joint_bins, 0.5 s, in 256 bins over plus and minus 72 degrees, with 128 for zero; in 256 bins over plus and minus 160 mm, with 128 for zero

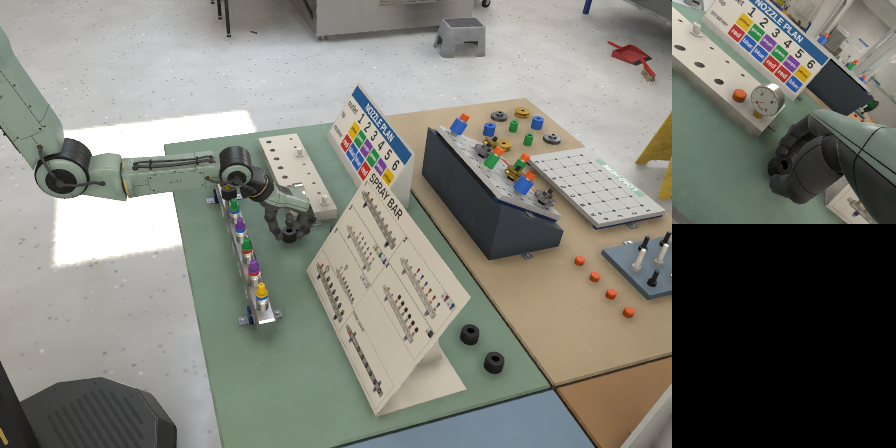R joints 30 12 80 9 -56 -16, 604 -249 32, 0 0 -100, 96 -29 0, 28, tips 20 33 148, 31 81 149, 9 81 150, -14 50 69. Torso joints 823. Base. Camera -103 -1203 977, 53 59 -61, 76 -65 3

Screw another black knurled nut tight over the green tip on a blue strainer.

133 124 156 145 97 102 30 128 133 126 127 124 127 127 125 127 128 129 128 128 128 128 128
